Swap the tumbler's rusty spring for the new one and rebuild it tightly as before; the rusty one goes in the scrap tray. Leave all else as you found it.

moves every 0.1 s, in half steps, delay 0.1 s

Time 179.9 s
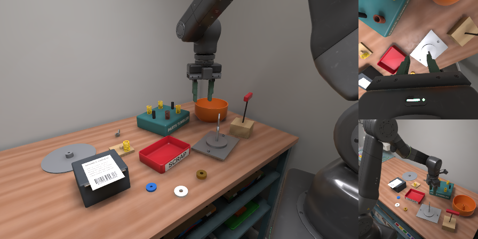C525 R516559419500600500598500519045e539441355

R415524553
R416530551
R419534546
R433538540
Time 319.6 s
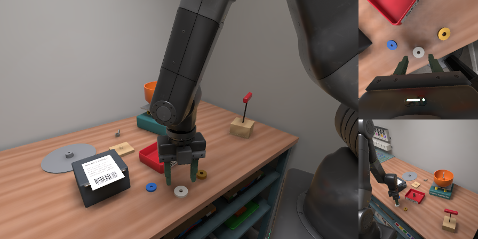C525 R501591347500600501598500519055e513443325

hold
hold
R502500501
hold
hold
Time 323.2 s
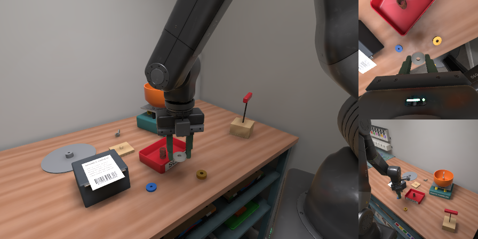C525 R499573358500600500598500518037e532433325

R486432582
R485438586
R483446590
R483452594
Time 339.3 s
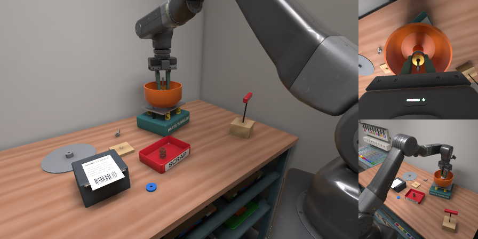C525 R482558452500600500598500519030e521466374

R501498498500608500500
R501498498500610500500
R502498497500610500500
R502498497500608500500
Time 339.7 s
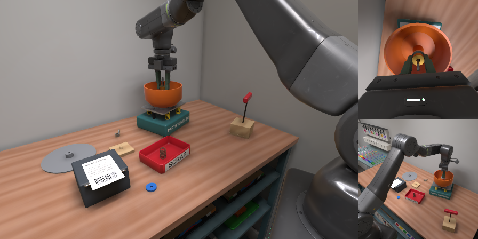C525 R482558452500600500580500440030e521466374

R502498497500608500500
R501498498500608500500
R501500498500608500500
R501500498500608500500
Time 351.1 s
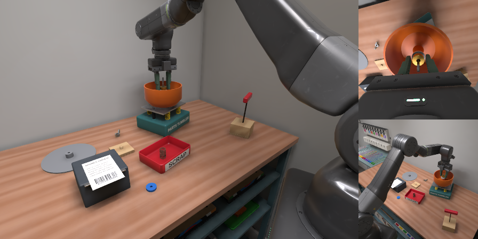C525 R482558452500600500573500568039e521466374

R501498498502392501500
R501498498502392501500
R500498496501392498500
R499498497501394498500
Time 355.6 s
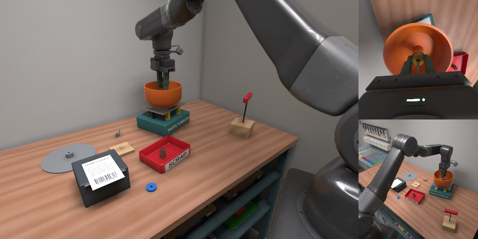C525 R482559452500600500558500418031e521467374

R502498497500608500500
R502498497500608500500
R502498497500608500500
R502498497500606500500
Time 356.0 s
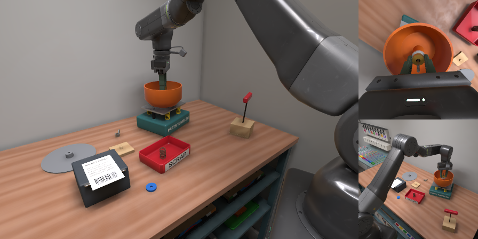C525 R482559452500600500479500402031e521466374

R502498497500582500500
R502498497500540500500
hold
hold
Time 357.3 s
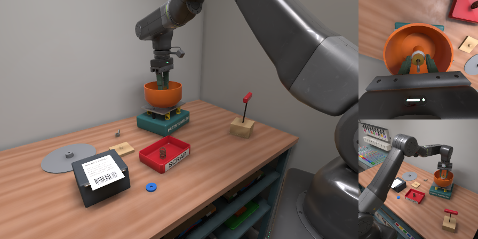C525 R482559452500600500475500403039e521467374

R501498498500394500500
R500496496500392500500
R500496496500392500500
R501498498500392500500
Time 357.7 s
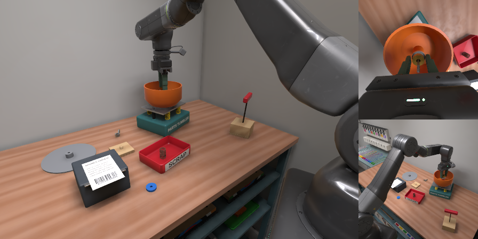C525 R482559452500600500554500416039e521466374

R501500498500394500500
R501498498500394500500
R502496497500392500500
R502498497500392500500
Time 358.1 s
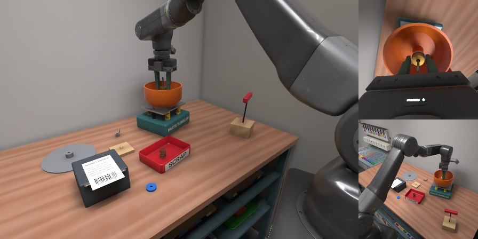C525 R482559452500600500598500483039e521466374

R499498497500394500500
R499498497500394500500
R501498498500392500500
R501498498500392500500
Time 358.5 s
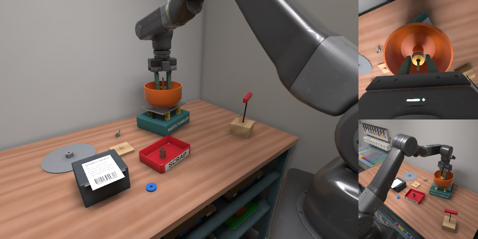C525 R482559452500600500580500560039e521466374

R501498498500394500500
R500498496500394500500
R500498496500392500500
R501498498500392500500
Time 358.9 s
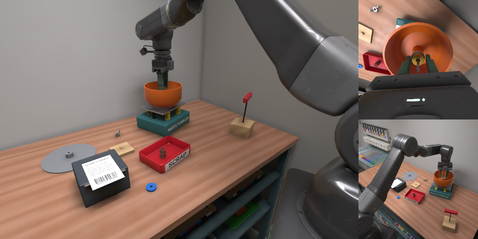C525 R482559452500600500510500599039e521466374

R501498498500394500500
R501498498502394501500
R500498496502392501500
R502498497500392500500
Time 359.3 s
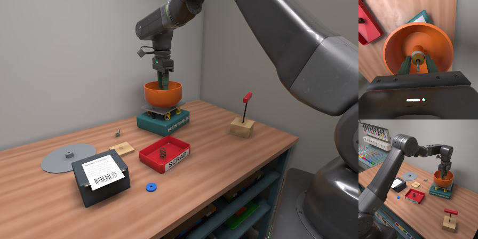C525 R482559452500600500434500575039e521466374

R501498498500394500500
R501498498500394500500
R499498497500392500500
R499498497502400501500
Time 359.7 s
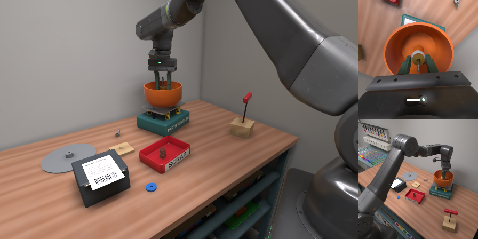C525 R482559452500600500401500513039e521467374

R501498498502438501500
R502496497
hold
R499498497500500500461
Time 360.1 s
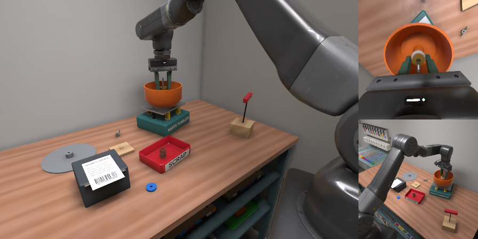C525 R482559452500600500406500465039e521466374

hold
hold
hold
R502498497500508500500
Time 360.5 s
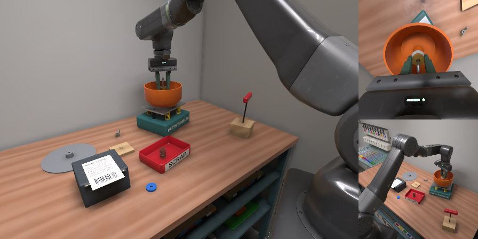C525 R482559452500600500406500465030e521466374

R502498497500546500500
R502498497500586500500
R502498497500604500500
R501498498500608500500
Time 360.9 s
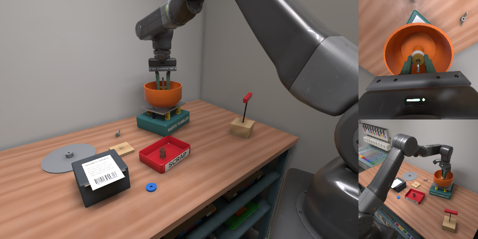C525 R482559452500600500400500499030e521466374

R501498498500608500500
R501498498500606500500
R501498498500606500500
R502498497500608500500
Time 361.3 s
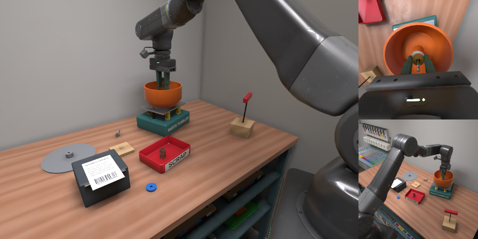C525 R482559452500600500439500579030e521466374

R502498497500608500500
R502498497500608500500
R501498498500608500500
R501498498500606500500
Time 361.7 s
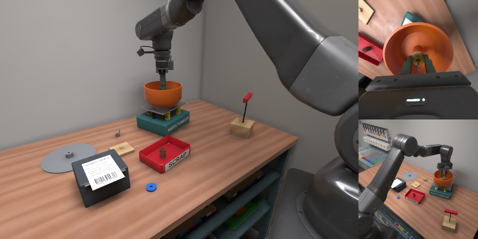C525 R482559452500600500517500599030e521466374

R501498498500606500500
R501498498500608500500
R501498498500608500500
R501498498500608500500
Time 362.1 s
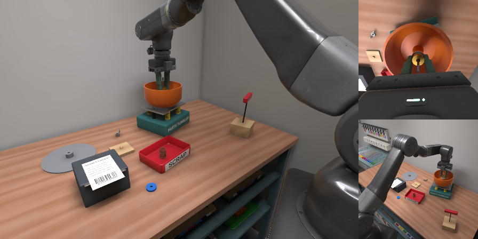C525 R482559452500600500578500563030e521467374

R501498498500608500500
R501498498500606500500
R501498498500606500500
R501498498500608500500
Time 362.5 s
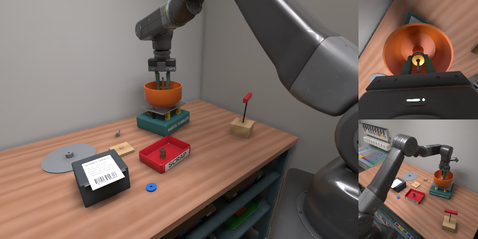C525 R482559452500600500597500476030e521467374

R501498498500608500500
R501498498500608500500
R502498497500608500500
R502498497500606500500
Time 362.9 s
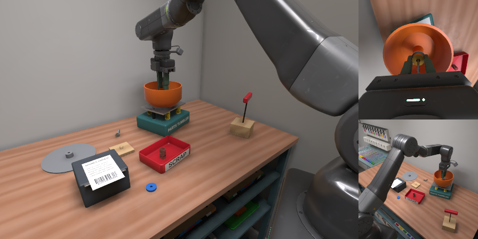C525 R482559452500600500548500412030e521467374

R501498498500606500500
R501498498500608500500
R501498498500608500500
R501498498500600500500
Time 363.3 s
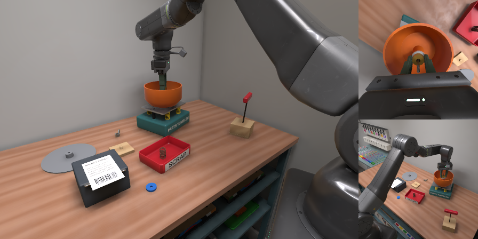C525 R482559452500600500479500402030e521467374

R501498498500562500500
hold
hold
hold
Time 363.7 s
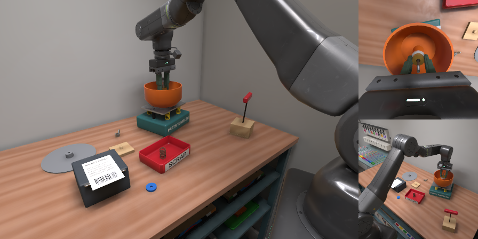C525 R482559452500600500436500423030e521467374

R502498497500500500510
R502498497500500500509
hold
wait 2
R499498497
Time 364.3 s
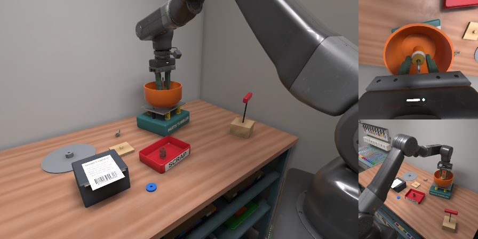C525 R483559452500600500436500423040e521467374

R499498497500478500500
R499498497500438500500
R501498498500412500500
R501498498502404501500
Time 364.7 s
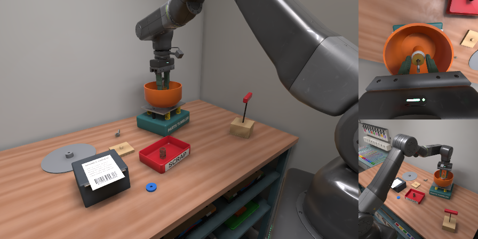C525 R482559452500600500463500407039e521467374

R501498498502402501500
R502498497500402500500
R500498496500402500500
R499498497500404500500
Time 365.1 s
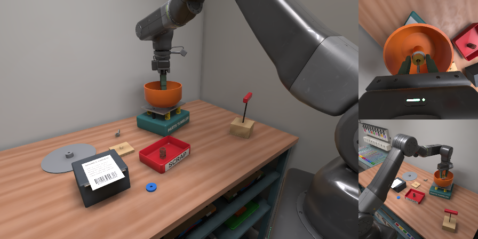C525 R482559452500600500536500407039e521466374

R501498498500404500500
R501498498500402500500
R501498498500402500500
R500498496500404500500
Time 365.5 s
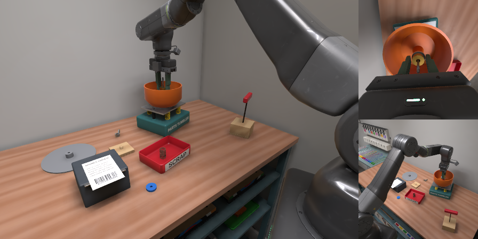C525 R482559452500600500590500456039e521467374

R500498496500404500500
R501496498502402501500
R501498498502424501500
R501498498500464500500
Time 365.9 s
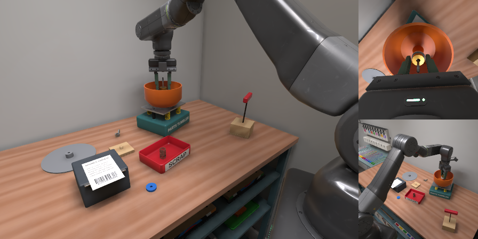C525 R482559452500600500596500526039e521466374

hold
hold
R500498496501502498461
hold
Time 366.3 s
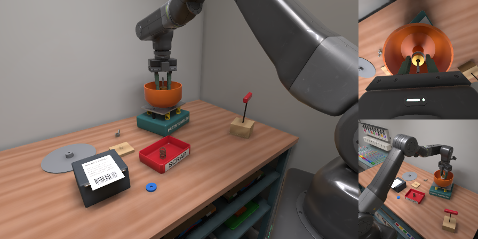C525 R482559452500600500594500535039e521467374

R501498498500500500500
R501498498
hold
hold
R501498498502522501500
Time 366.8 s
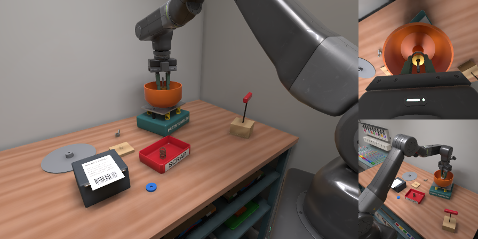C525 R482559452501600500594500535029e521467374

R501498498502562501500
R501498498499588502500
R501498498500594500500
R501498498502596501500
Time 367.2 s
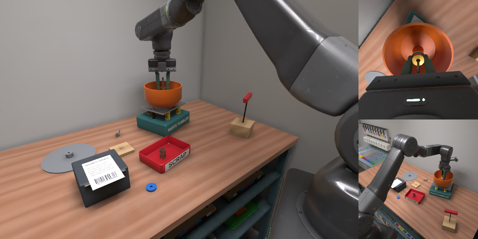C525 R482559452501600500599499486029e521467374

R501498498502596501500
R501498498502596501500
R501498498502596501500
R501498498502596501500
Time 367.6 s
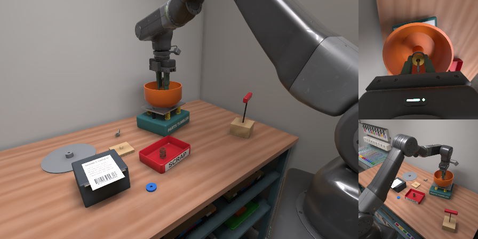C525 R482559452500600500564499423029e521467374

R501498498502596501500
R501498498502596501500
R502498497500598500500
R502498497500576500500
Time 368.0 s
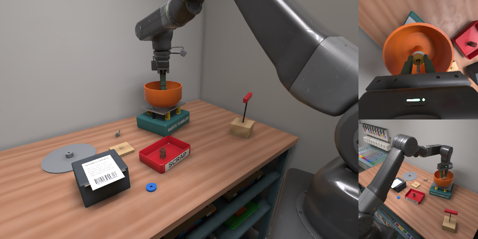C525 R482559452500600500506500400029e521467374

R502498497500538500500
hold
hold
R502498497500510500500
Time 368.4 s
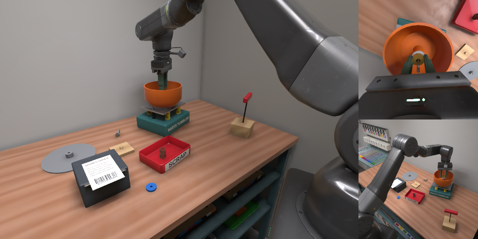C525 R482559452500600500471500404029e521467374

R502498497500518500500
R502498497500514500500
hold
hold
